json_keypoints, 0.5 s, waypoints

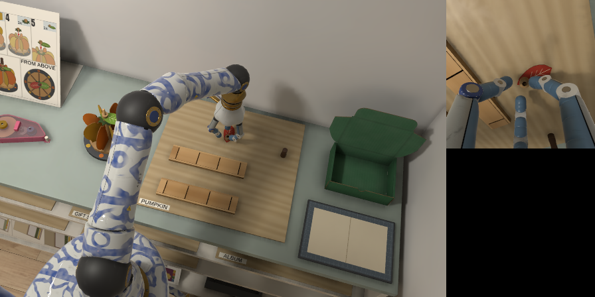R 606 -138 45, 0 2 -100, 55 -84 -2, 29, tips 0 -22 147, 19 12 147, -19 11 147. Base. Camera -142 -243 1145, 53 8 -85, 25 -97 7
{"arm": {"points": [606.6, -140.5, 165.4, 592.8, -117.7, 45.9, 619.5, -158.4, 44.9], "thumb": [0.0, -22.2, 146.8], "index": [19.0, 11.6, 147.1], "middle": [-19.5, 11.4, 146.8]}, "base": [0.0, 0.0, 0.000]}

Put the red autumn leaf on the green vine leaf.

{"arm": {"points": [607.8, -145.4, 164.2, 594.7, -123.0, 44.6, 621.4, -163.5, 43.9], "thumb": [0.0, -21.5, 146.8], "index": [18.5, 10.9, 147.1], "middle": [-18.9, 10.8, 146.8]}, "base": [-0.1, 0.1, 0.000]}
